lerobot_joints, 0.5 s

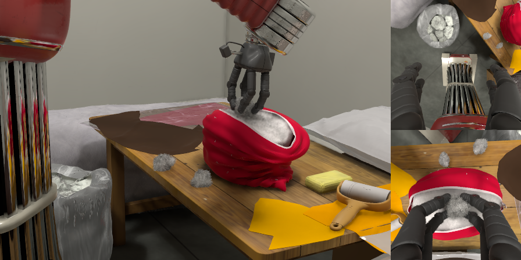R joints 51 46 -41 82 65 -96 -23, 544 -361 163, -12 12 -98, 72 70 0, 16, tips 18 -16 147, 18 16 147, -18 16 146, -18 -17 147. L joints 106 27 -78 122 -80 100 7, 396 53 443, 0 0 -100, 0 -100 0, 126, tips 18 74 147, 18 -74 147, -18 -74 147, -18 74 147. Torso joints 248. Camera -817 -666 522, 91 29 -29, 30 -95 2
{"right_j1.pos": 51.0, "right_j2.pos": 45.6, "right_j3.pos": -40.6, "right_j4.pos": 82.0, "right_j5.pos": 65.3, "right_j6.pos": -95.9, "right_j7.pos": -22.9, "right_grip.pos": 12, "right_thumb_x.pos": 18.4, "right_thumb_y.pos": -16.0, "right_thumb_z.pos": 146.6, "right_index_x.pos": 18.4, "right_index_y.pos": 15.8, "right_index_z.pos": 146.8, "right_middle_x.pos": -18.4, "right_middle_y.pos": 16.0, "right_middle_z.pos": 146.4, "right_ring_x.pos": -18.4, "right_ring_y.pos": -16.6, "right_ring_z.pos": 146.6, "left_j1.pos": 106.0, "left_j2.pos": 26.9, "left_j3.pos": -78.0, "left_j4.pos": 122.4, "left_j5.pos": -79.7, "left_j6.pos": 99.7, "left_j7.pos": 6.8, "left_grip.pos": 100, "left_thumb_x.pos": 18.4, "left_thumb_y.pos": 74.0, "left_thumb_z.pos": 146.6, "left_index_x.pos": 18.4, "left_index_y.pos": -74.0, "left_index_z.pos": 146.6, "left_middle_x.pos": -18.4, "left_middle_y.pos": -74.0, "left_middle_z.pos": 146.6, "left_ring_x.pos": -18.4, "left_ring_y.pos": 74.1, "left_ring_z.pos": 146.5, "t1.pos": 247.9}

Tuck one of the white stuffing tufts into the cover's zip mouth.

{"right_j1.pos": 50.0, "right_j2.pos": 44.8, "right_j3.pos": -41.1, "right_j4.pos": 80.2, "right_j5.pos": 64.2, "right_j6.pos": -93.8, "right_j7.pos": -24.0, "right_grip.pos": 34, "right_thumb_x.pos": 18.4, "right_thumb_y.pos": -29.8, "right_thumb_z.pos": 146.6, "right_index_x.pos": 18.4, "right_index_y.pos": 28.7, "right_index_z.pos": 146.8, "right_middle_x.pos": -18.4, "right_middle_y.pos": 31.7, "right_middle_z.pos": 146.2, "right_ring_x.pos": -18.4, "right_ring_y.pos": -32.6, "right_ring_z.pos": 146.3, "left_j1.pos": 106.0, "left_j2.pos": 26.9, "left_j3.pos": -78.0, "left_j4.pos": 122.4, "left_j5.pos": -79.7, "left_j6.pos": 99.7, "left_j7.pos": 6.8, "left_grip.pos": 100, "left_thumb_x.pos": 18.4, "left_thumb_y.pos": 74.0, "left_thumb_z.pos": 146.6, "left_index_x.pos": 18.4, "left_index_y.pos": -74.0, "left_index_z.pos": 146.6, "left_middle_x.pos": -18.4, "left_middle_y.pos": -74.0, "left_middle_z.pos": 146.6, "left_ring_x.pos": -18.4, "left_ring_y.pos": 74.1, "left_ring_z.pos": 146.5, "t1.pos": 247.9}
